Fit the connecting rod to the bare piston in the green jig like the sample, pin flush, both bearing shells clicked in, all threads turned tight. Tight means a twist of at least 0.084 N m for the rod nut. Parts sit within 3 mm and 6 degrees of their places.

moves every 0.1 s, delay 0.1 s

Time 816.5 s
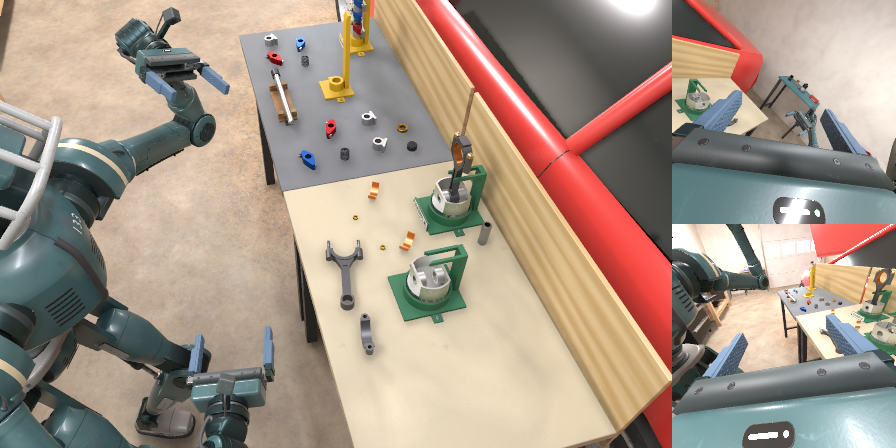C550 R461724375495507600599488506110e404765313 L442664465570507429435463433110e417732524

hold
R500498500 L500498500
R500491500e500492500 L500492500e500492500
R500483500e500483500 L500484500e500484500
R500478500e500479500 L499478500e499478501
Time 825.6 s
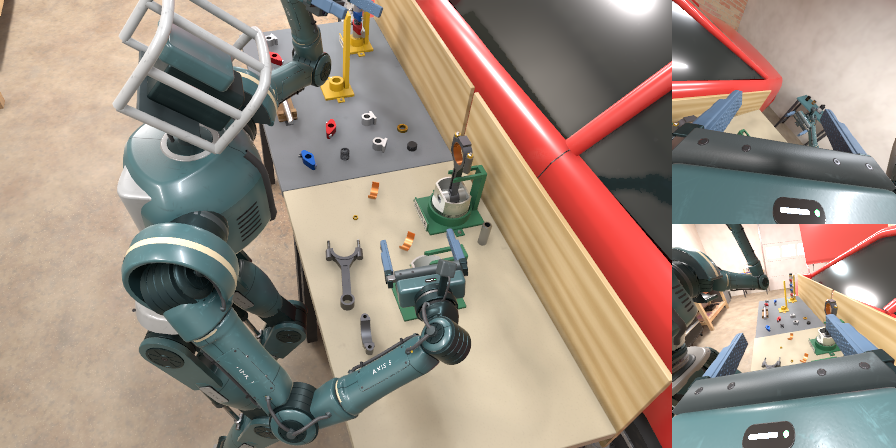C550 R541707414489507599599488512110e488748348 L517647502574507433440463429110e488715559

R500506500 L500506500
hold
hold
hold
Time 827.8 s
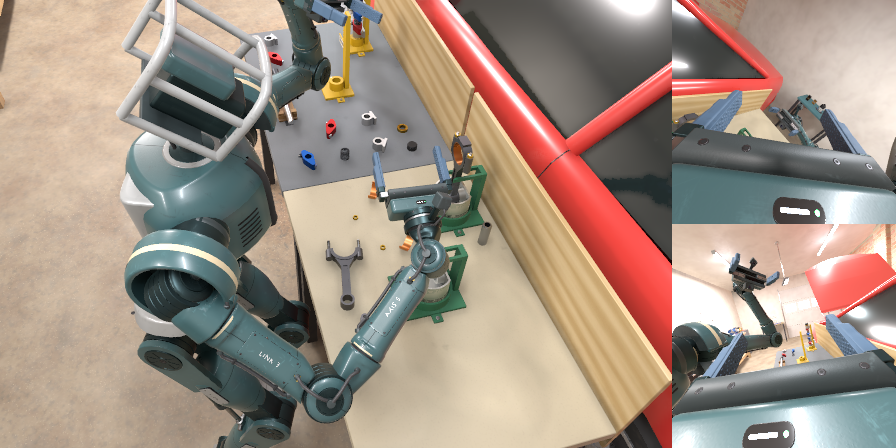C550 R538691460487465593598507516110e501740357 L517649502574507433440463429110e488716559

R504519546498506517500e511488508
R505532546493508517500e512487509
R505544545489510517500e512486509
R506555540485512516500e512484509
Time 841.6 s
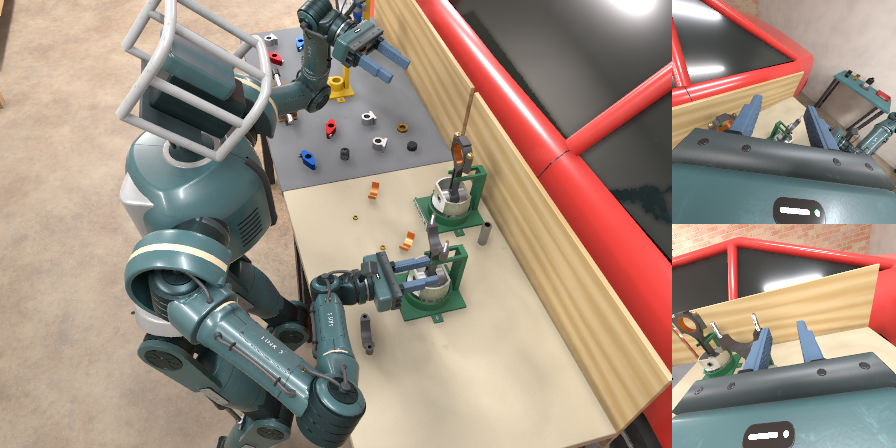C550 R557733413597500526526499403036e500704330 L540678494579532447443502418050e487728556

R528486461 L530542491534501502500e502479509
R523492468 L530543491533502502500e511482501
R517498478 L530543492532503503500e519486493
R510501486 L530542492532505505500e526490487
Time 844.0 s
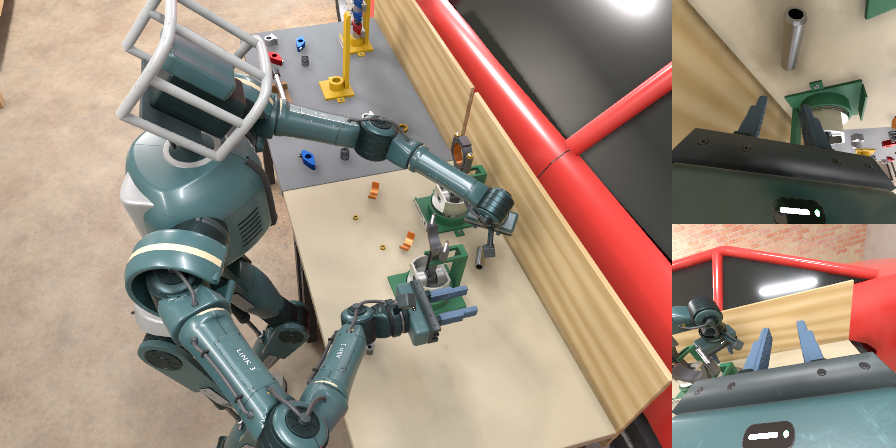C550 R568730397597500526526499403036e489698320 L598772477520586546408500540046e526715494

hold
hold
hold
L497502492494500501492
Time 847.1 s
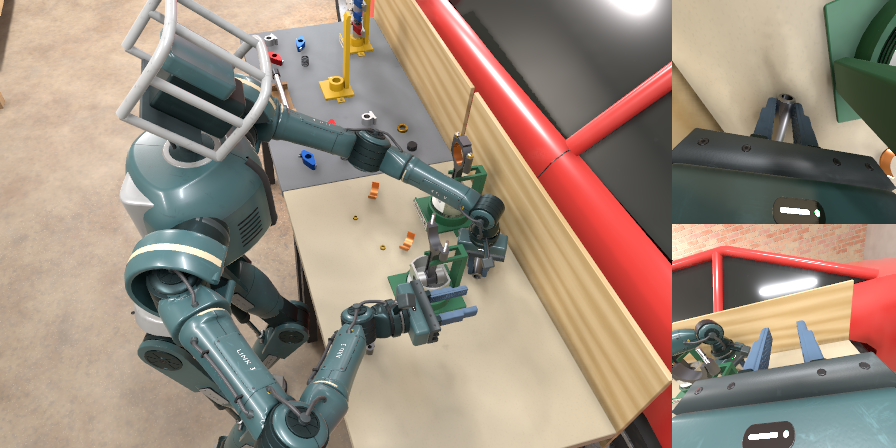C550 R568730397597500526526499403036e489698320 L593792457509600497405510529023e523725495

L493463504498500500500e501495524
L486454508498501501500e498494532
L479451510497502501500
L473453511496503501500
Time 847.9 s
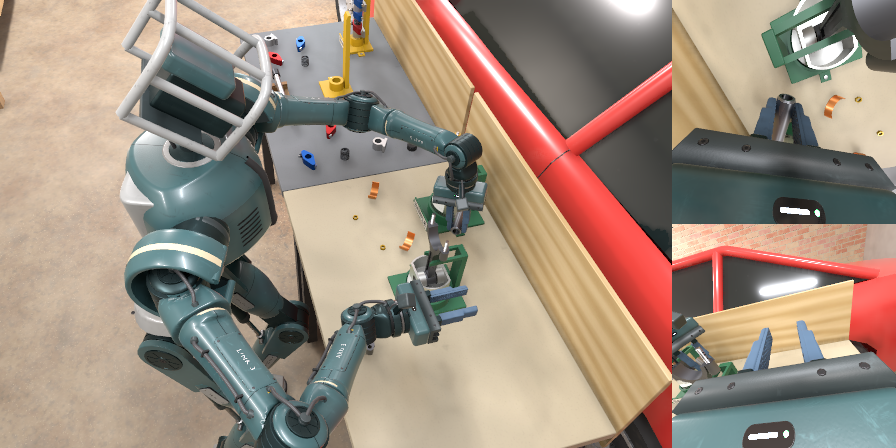C550 R568730397597500526526499403036e489698320 L573757465510599487408514536023e518721524

L452477503497512494500
L451483498498514492500
L451492489501518490500
L453501479503522490500
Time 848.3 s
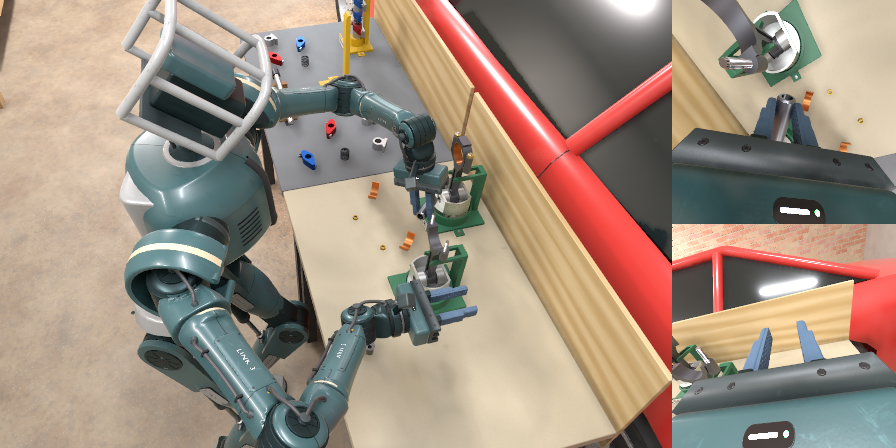C550 R568730397597500526526499403036e489698320 L549748465519596481421527556023e509720540

R500500500 L460512469505525493500
L469521462507527496500
L479527459509528500500
L488530459510526505500e520512456
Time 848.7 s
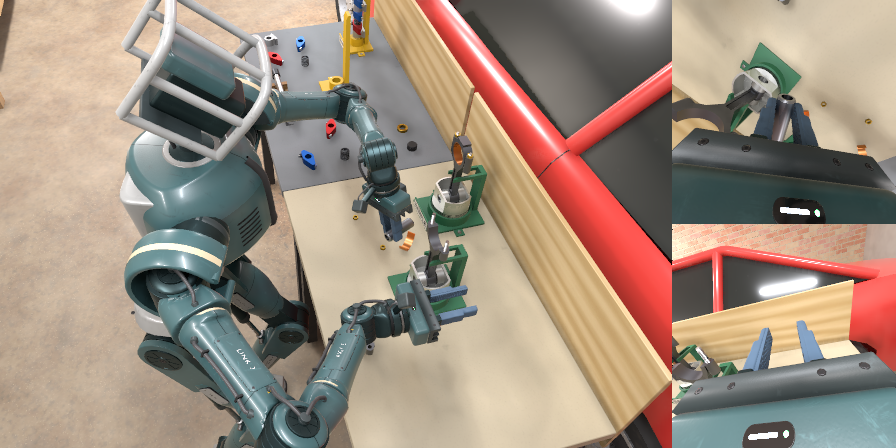C550 R568730397597500526526499403036e489698320 L535755452519597482448525581023e511723535

L495530465509521508500e516511457
L499527474507516508500
L502520484504509505500
L503513492502504503500
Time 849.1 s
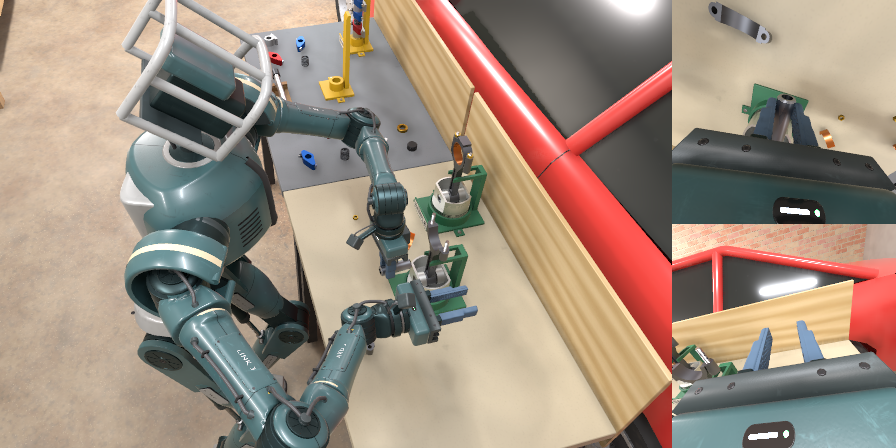C550 R568730397597500526526499403036e490698320 L533769438504600492473509596023e518728515

L502507497
L501502499
hold
hold
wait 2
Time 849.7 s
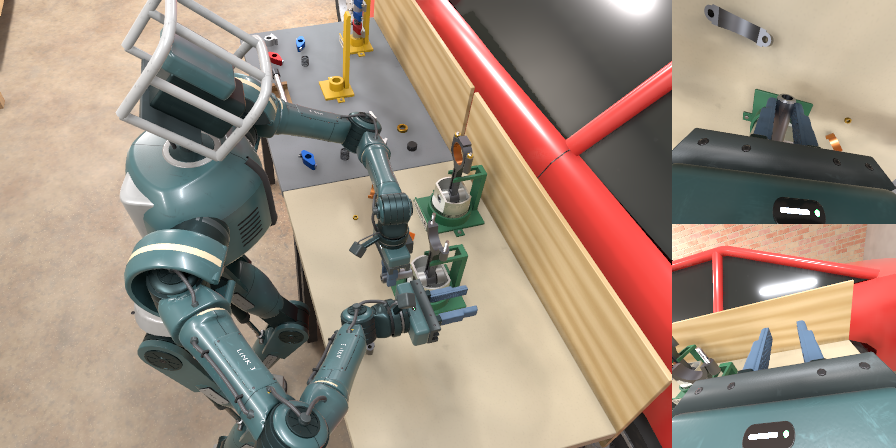C550 R568730397597500526526499403036e489698320 L534771437503600493474508596023e518728514

hold
L499507500500502501500
L498514501500503501500
L500517501
L502516501
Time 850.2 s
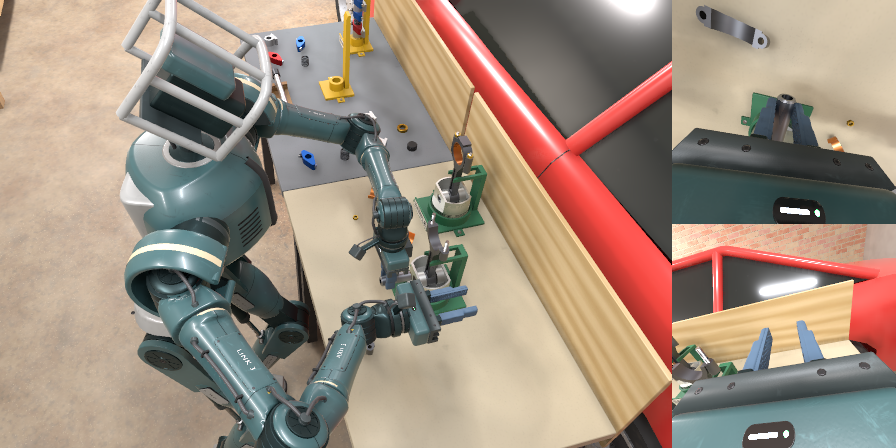C550 R568730397597500526526499403036e489698320 L534775437502600493476508597023e518730514

L503512501
L505508502
L506504502
L506501501
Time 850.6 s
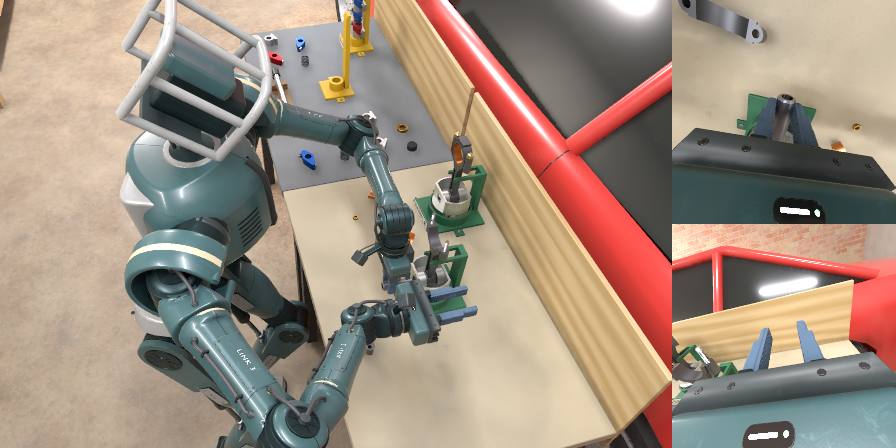C550 R568730397597500526526499403036e489698320 L535780438502600493476508597023e517731515

L508499502
L508499502
L506499502
hold
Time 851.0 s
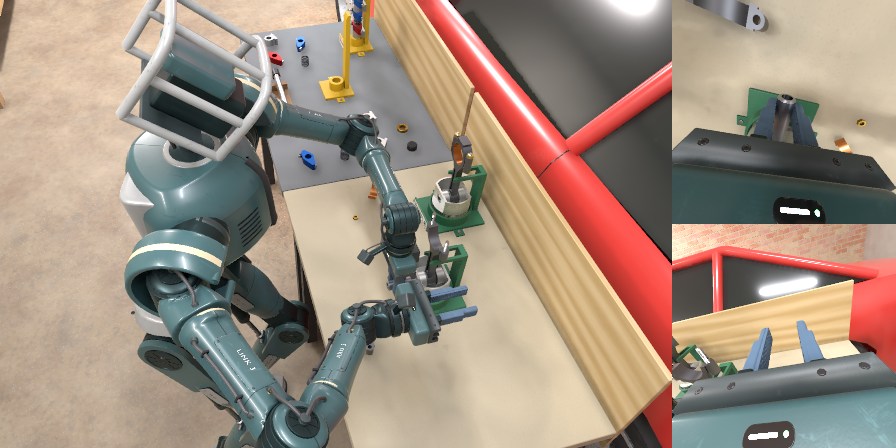C550 R568730397597500526526499403036e489698320 L538780438502600492476508597023e517731515

hold
hold
L504499501
L507499502
L508499502
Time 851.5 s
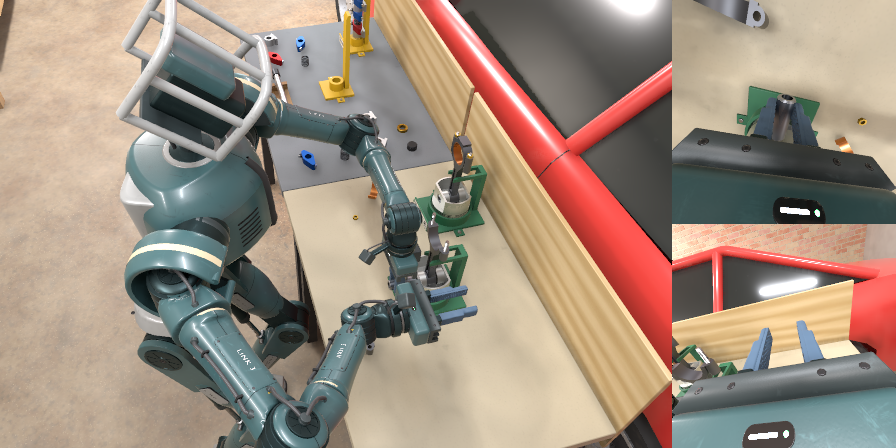C550 R568730397597500526526499403036e489698320 L540780439502600492476508597023e517730515

L507499502
L504499501
hold
hold
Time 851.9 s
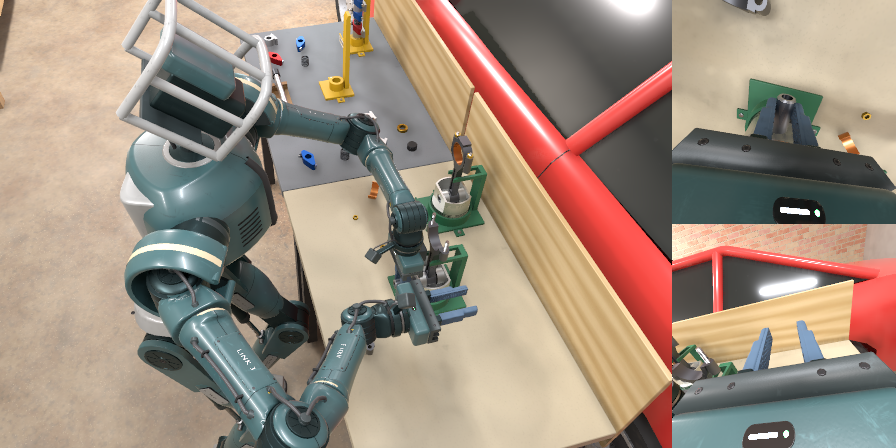C550 R568730397597500526526499403036e489698320 L542780439502600492476508597023e518730515

L500499500500500500510
hold
hold
hold
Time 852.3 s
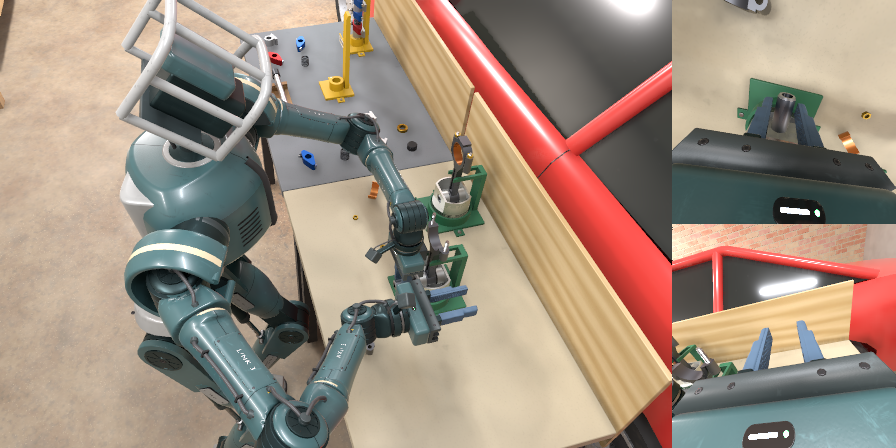C550 R568730397597500526526499403036e489698320 L542779439502600492476508597033e518730515

L499501500501500499500
L495501499503499492500
L489500497505498484500
L486499496506498479500
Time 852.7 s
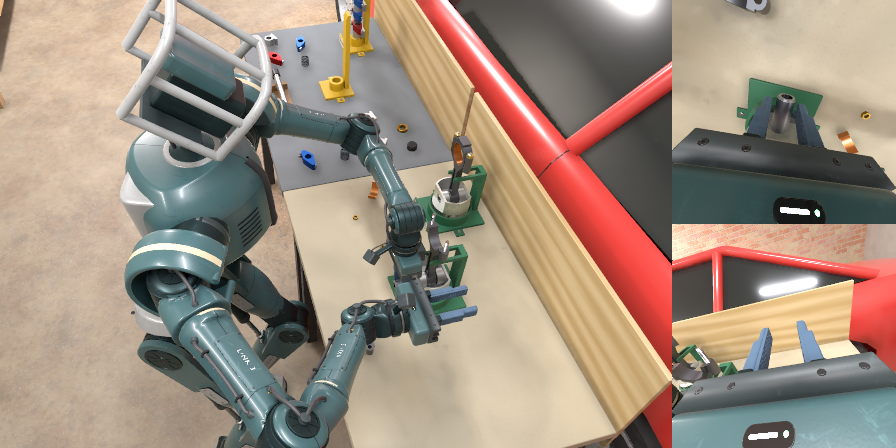C550 R568730397597500526526499403036e489698320 L541780439507600494476507597033e518730515

L485499496506498478500e500506491
L487499496505498481500
L490499497504499486480e503500488
L495499498503499492500e504496492
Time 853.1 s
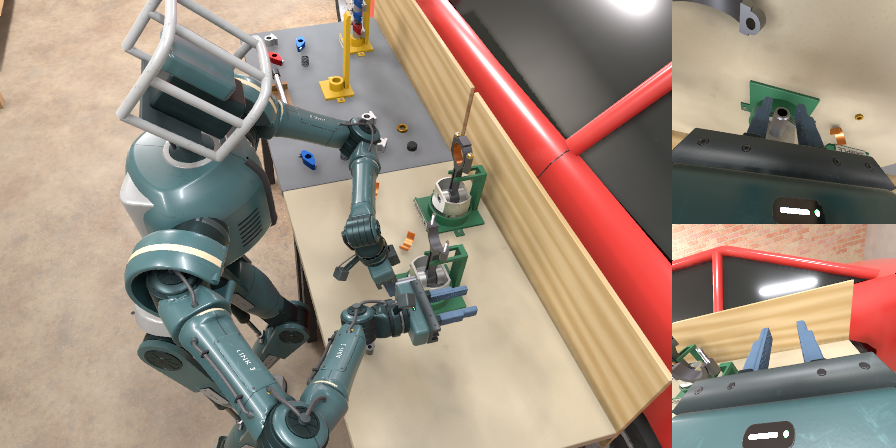C550 R568730397597500526526499403036e489698320 L535779437540592503476507597033e518731510

hold
hold
L501500501
L505500502
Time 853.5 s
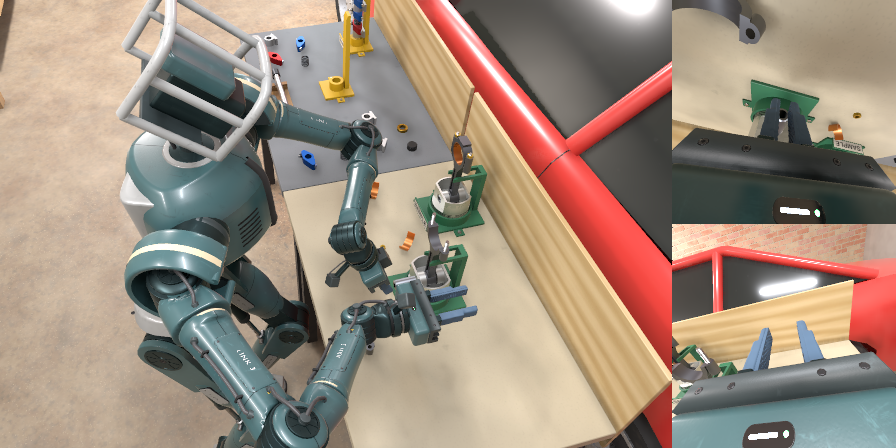C550 R568730397597500526526499403036e489698320 L534779437544590505475507597013e519731509

L509500502e504490504
L512500503e506485504
L514500504e504488505
L515500504
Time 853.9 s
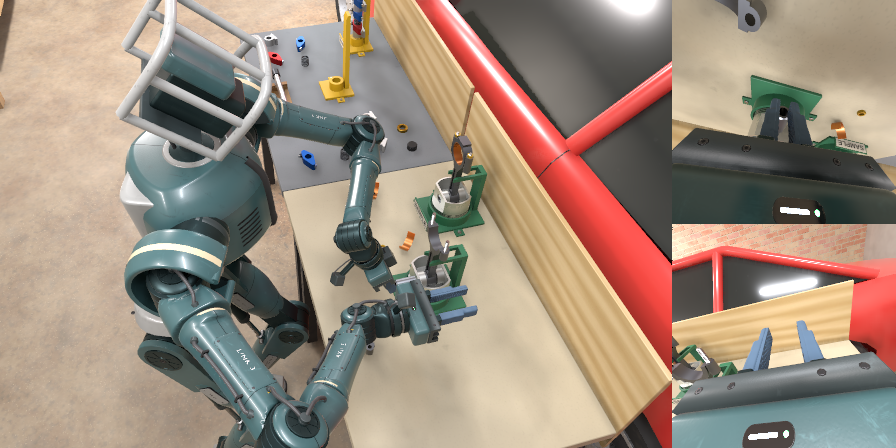C550 R568730397597500526526499403036e489698320 L538779438544590505475507597013e520726511

L515500504
L515500504
L514500504
L513500504
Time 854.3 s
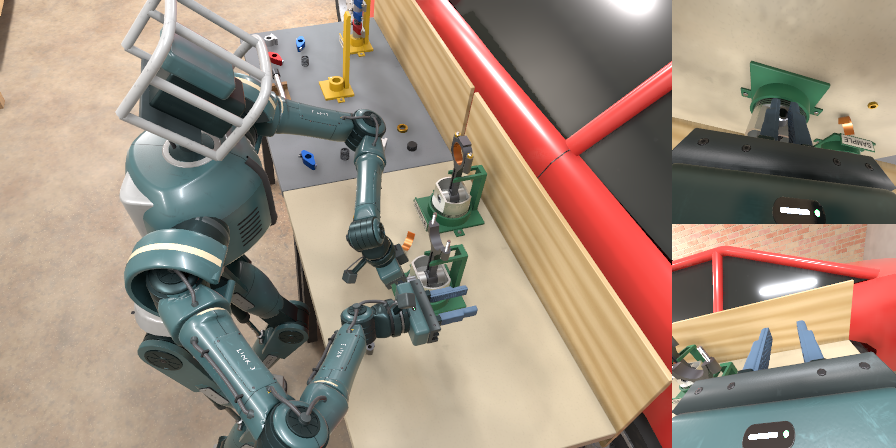C550 R568730397597500526526499403036e490698320 L544779440543590505475506597013e521725512

L510500503
L509500502
L508500502
L506500502
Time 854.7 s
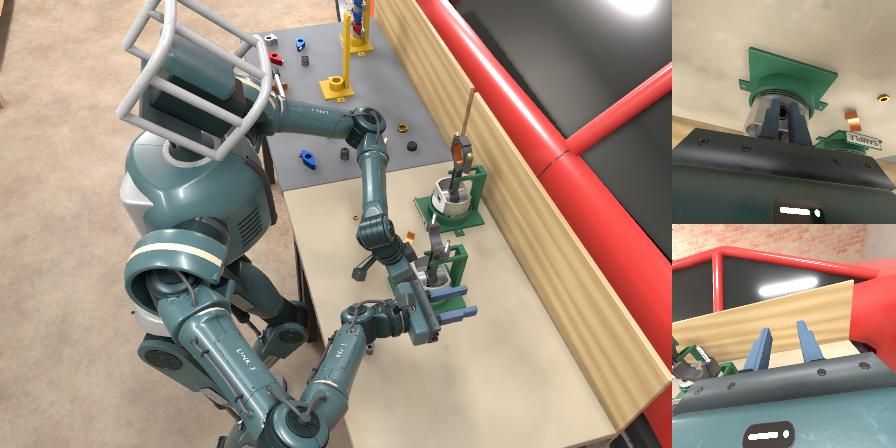C550 R568730397597500526526499403036e490698320 L548779440543590505475506597013e521724513

L506500502500500499500
hold
hold
L500500500
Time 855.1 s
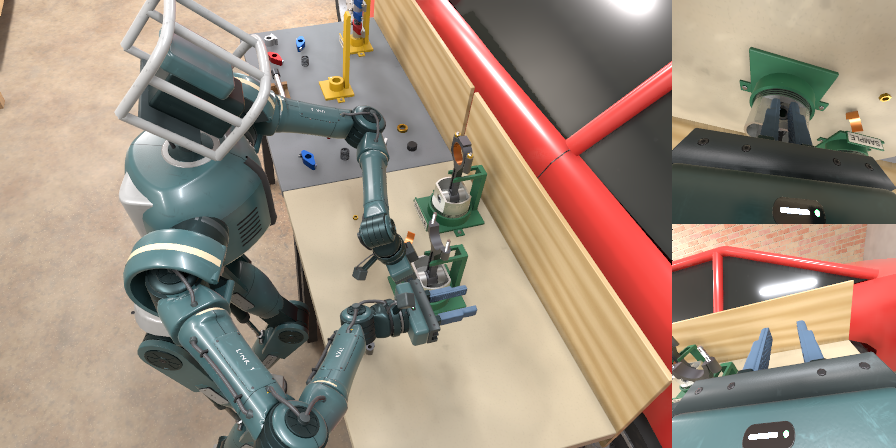C550 R568730397597500526526499403036e489698320 L548779440542590504476507597013e521724513

L494499499500499498527
L484493496500500499500
L477488493
L479487494
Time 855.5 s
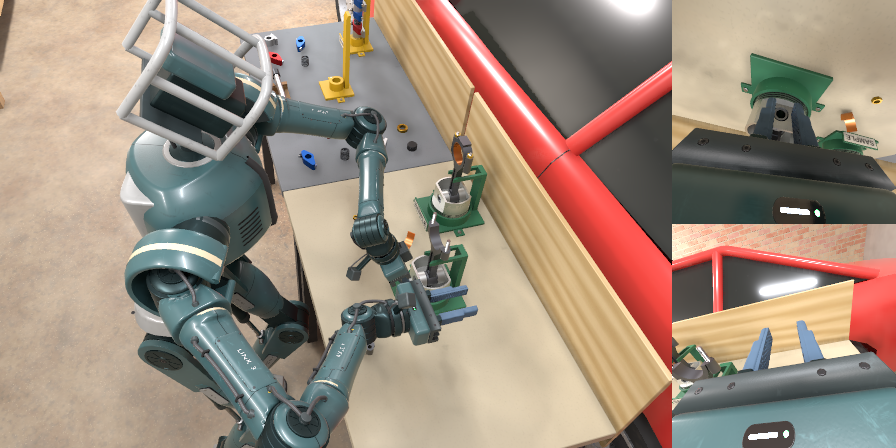C550 R568730397597500526526499403036e490698320 L544777440544590504476507597028e521724513

L484491496
L491495498
hold
hold
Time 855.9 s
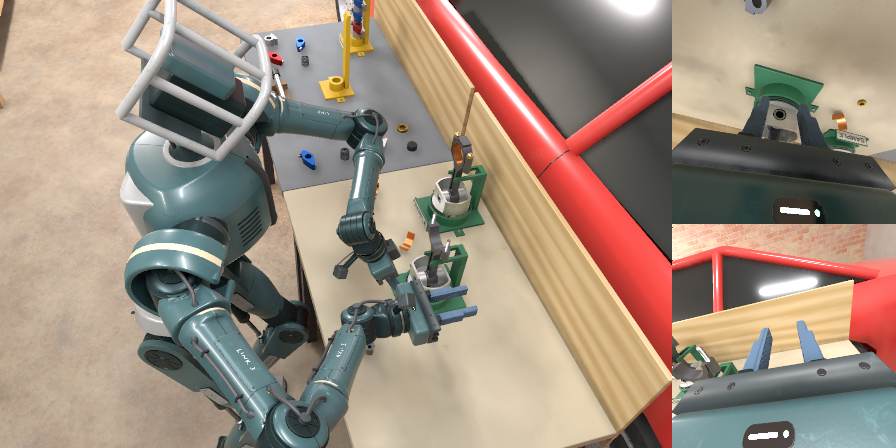C550 R568730397597500526526499403036e490698320 L538774438544590504476507597040e521723511

hold
L498488499
L497475499
L499467499e508477499
L501464500e509471499
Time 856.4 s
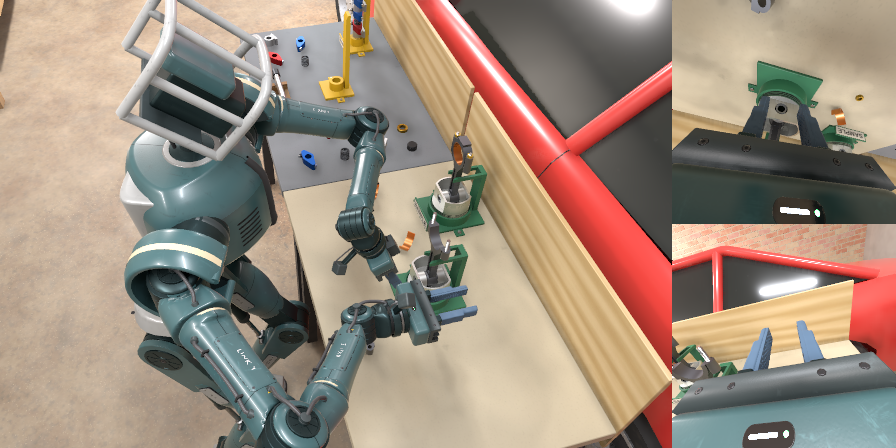C550 R568730397597500526526499403036e489698320 L537766438544590504476507597040e523718510

L501472500e506478498
L501484500e504484500
L501493500
hold
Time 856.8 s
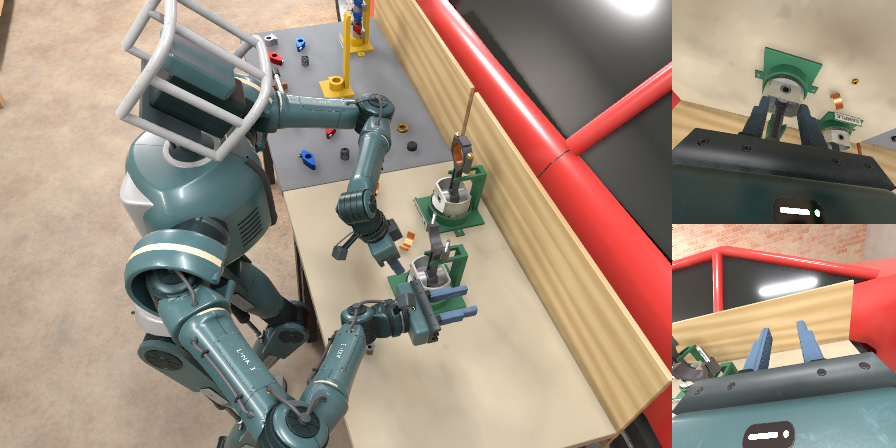C550 R568730397597500526526499403036e489698320 L538756438544590505476507597040e525710510

hold
hold
R500498500 L500499500
R500492500e500491500 L500492500e500492501
R500483500e500483500 L500483500e500483501
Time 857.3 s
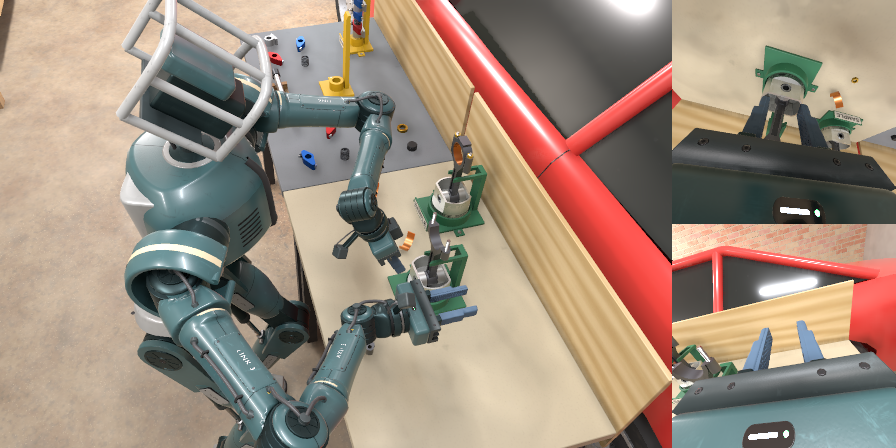C550 R568730397597500526526499403036e489698320 L538756438544590505476507597040e525710510

R500477500e500478500 L500477500e500478500
R500475500e499477499 L500475500e500477500
R500476500e500477500 L500476500e500477500
R500477500e500478500 L500478500e500477500
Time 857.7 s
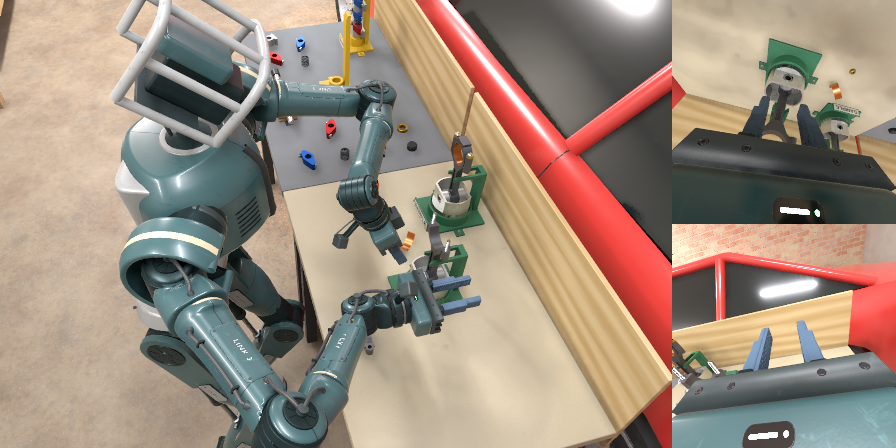C550 R568719397597500526526499403036e489687319 L538745438544590505476507597040e526699510

R500481501e501479501 L500481500e500479500
R500487500e502484501 L500487500e499484501
R500495500e501493501
Re500500500
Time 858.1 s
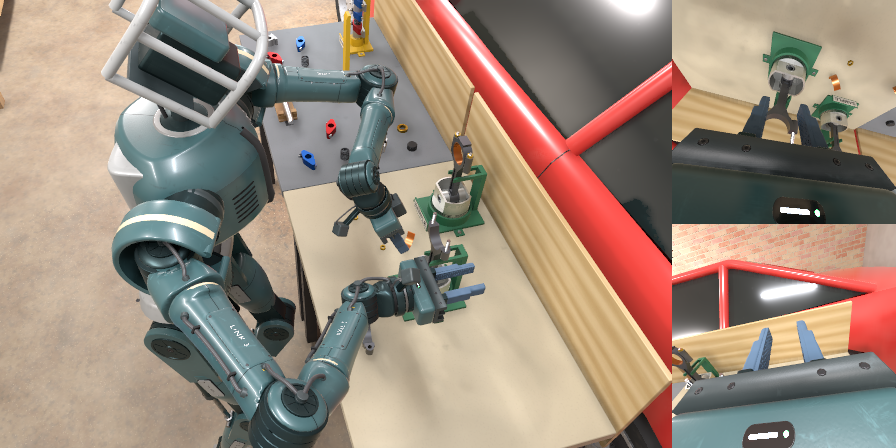C550 R568712397597500526526499403036e489680320 L538738438544590505476507597040e525692510

hold
hold
hold
B498499500
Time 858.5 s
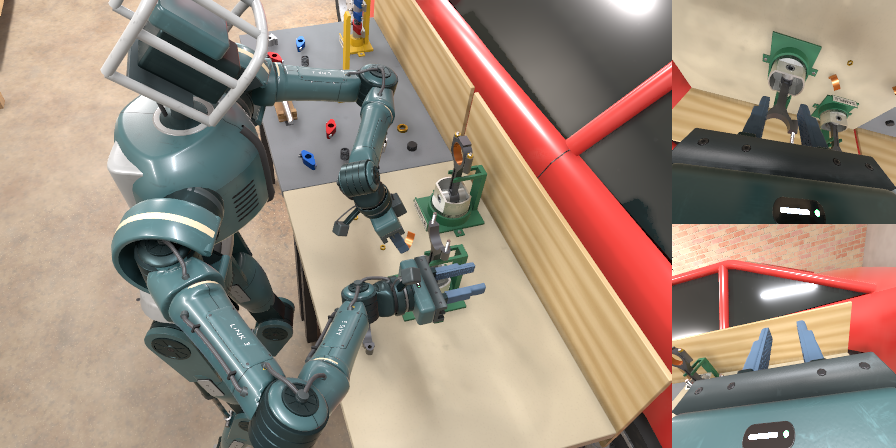C550 R568712397597500526526499403036e489680320 L538738438544590505476507597040e525692510

B489496500
B477492500
B470490500
B474491499
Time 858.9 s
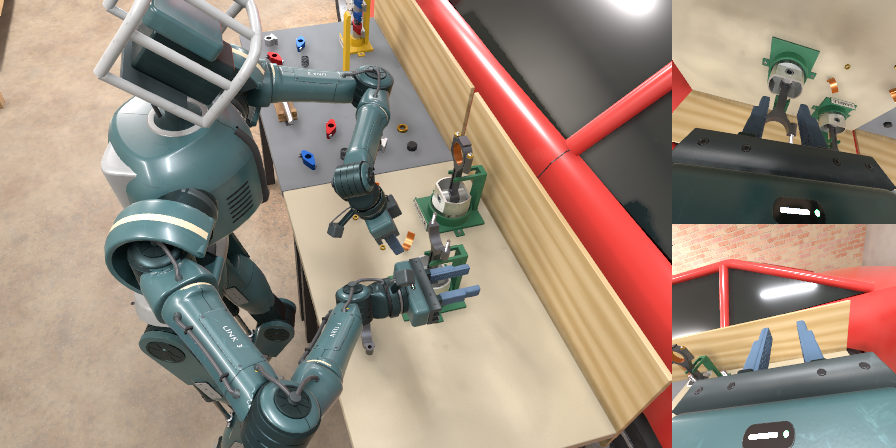C550 R562712395597500526526499403036e481680317 L531738436544590505476507597040e517692508

B487495499
hold
hold
hold
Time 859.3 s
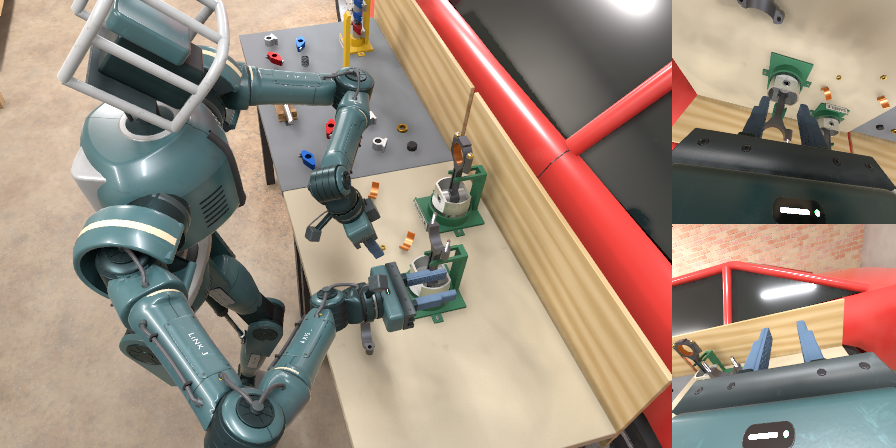C550 R556712393597500525525499403036e477680316 L526738435544590505476507597040e514692506

hold
hold
hold
R491506502500500500540 L499494511e500485513
